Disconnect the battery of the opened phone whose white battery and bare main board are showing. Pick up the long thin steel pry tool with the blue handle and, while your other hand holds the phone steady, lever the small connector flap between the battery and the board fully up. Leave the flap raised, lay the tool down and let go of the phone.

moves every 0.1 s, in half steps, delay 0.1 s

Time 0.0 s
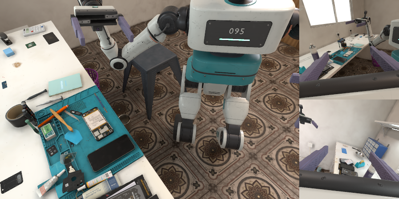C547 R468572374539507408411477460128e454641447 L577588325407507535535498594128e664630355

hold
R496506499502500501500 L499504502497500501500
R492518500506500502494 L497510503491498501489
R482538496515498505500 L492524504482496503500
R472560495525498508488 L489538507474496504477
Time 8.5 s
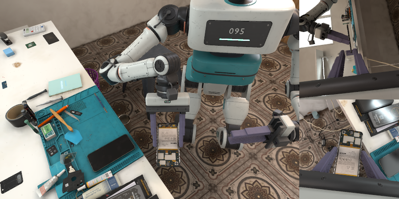C547 R511648330495589454401500510074e458622398 L559647337400500492500600500026e656667409

R571500468498524499500e549458423
R562498471500520500500e548458433
R548498480501516498500e543466451
R531498487499512497500e526474470
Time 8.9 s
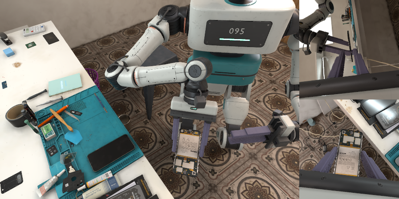C547 R524648324487589455404499526074e469613384 L559648337400500492500600501026e656668409

R517498493e511476485
Re501488496
hold
hold
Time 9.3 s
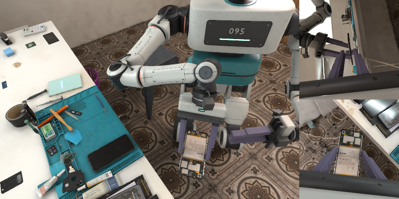C547 R527647323487588455404500529074e470611382 L559648337400500492500600500026e656668409

hold
R500500500502502501500
hold
R500498500500500500500
L496500501
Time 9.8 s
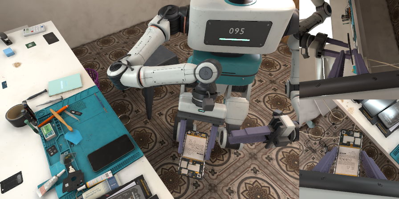C547 R526648323486589456404500529074e470611382 L559648337400500492500600501026e656668409

L488500498
L476500497
L461500498
L449500496
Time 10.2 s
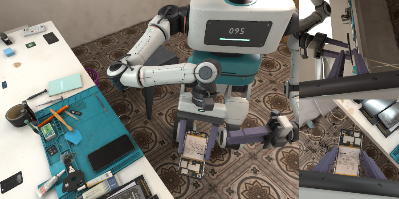C547 R526647323486588455404500529074e470611382 L555648337400500492500600501026e653668407

L443500495
L443500495
L442502497
L444502497
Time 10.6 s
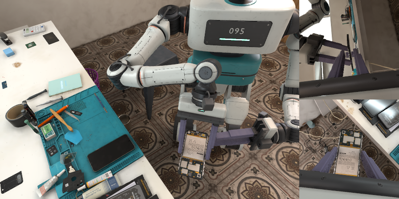C547 R526647323486589455404500529074e470611382 L543648335400500492500600500026e645669403

L447500496
L451500495
L458500495
L465502497
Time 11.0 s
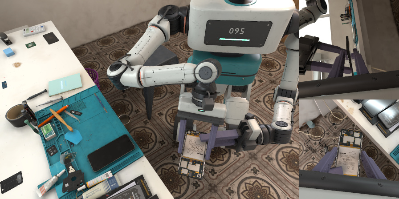C547 R526647323486588455404500529074e470611382 L531648334400500492500600500026e638669400

L469498499
L477500499
L485500500
L492500498
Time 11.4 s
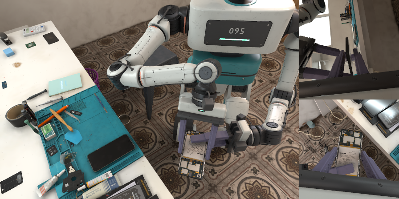C547 R526647323486589455404500529074e470611382 L525648334400500492500600501026e634669398

hold
hold
L500500500498500499474
hold
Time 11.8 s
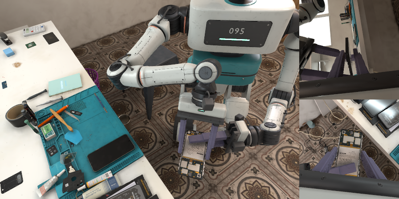C547 R526647323487589455404500529074e470611382 L524648334400500492500600500026e634669398

hold
hold
hold
hold
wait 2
